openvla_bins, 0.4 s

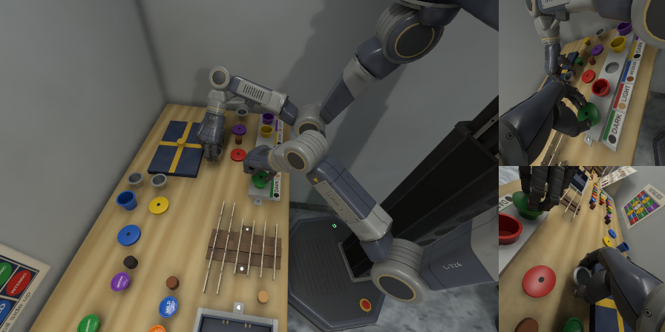R -113 -44 766, -5 65 76, -30 72 -63, 29, tips 15 24 124, 24 69 126, 6 69 125, -10 43 57, -22 41 52. L 35 25 663, -6 62 78, 67 60 -43, 26, tips 15 -26 125, 24 -67 125, 6 -67 125, -10 -41 66, -21 -39 60. Base. Camera 595, 4 -63 -77

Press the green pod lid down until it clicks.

128 128 128 128 128 128 38 128 128 128 128 128 128 128 128 128 128 128 128 128 128 128 128 130 130 128 128 128 74 128 128 128 128 128 128 128 127 128 128 128 128 128 128 128 128 128 128
